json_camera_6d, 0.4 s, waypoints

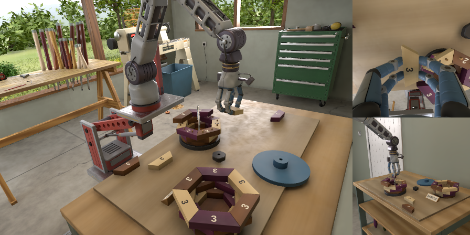R 206 -36 854, 8 90 44, -69 37 -62, 27, tips 18 -22 146, 18 21 145, -18 21 146, -18 -22 146. Base. Camera 472, -8 -90 -43
{"arm": {"position": [0.206, -0.036, 0.854], "rotation": [0.717, 0.255, -0.649, -0.693, 0.366, -0.621], "gripper": 0.027, "thumb": [0.018, -0.022, 0.146], "index": [0.018, 0.021, 0.145], "middle": [-0.018, 0.021, 0.146], "ring": [-0.018, -0.022, 0.146]}, "base": [0.000, 0.000, 0.000]}

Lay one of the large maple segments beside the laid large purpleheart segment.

{"arm": {"position": [0.164, -0.035, 0.841], "rotation": [0.355, 0.385, -0.852, -0.932, 0.220, -0.289], "gripper": 0.012, "thumb": [0.018, -0.013, 0.143], "index": [0.018, 0.007, 0.141], "middle": [-0.018, 0.006, 0.141], "ring": [-0.018, -0.005, 0.140]}, "base": [0.000, 0.000, 0.000]}
